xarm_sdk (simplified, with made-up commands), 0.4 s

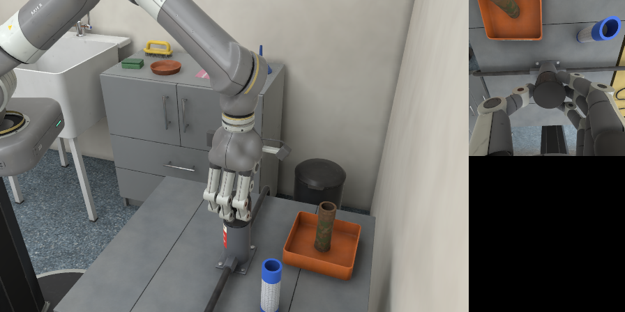R 640 -212 157, 0 -1 -100, -41 -91 1, 50, tips 0 -33 175, 30 26 176, 0 40 178, -30 26 176. Camera 631 -916 696, 0 85 -52, 100 0 0
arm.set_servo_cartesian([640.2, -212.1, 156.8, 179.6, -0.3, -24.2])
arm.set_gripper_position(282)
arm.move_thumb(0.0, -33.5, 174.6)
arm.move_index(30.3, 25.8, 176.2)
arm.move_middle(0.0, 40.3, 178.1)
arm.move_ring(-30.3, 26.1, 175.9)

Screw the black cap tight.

arm.set_servo_cartesian([641.6, -215.4, 157.5, 179.9, -0.1, -75.1])
arm.set_gripper_position(198)
arm.move_thumb(0.0, -7.8, 165.6)
arm.move_index(30.3, 18.7, 174.0)
arm.move_middle(0.0, 15.3, 172.7)
arm.move_ring(-30.3, 18.0, 173.7)
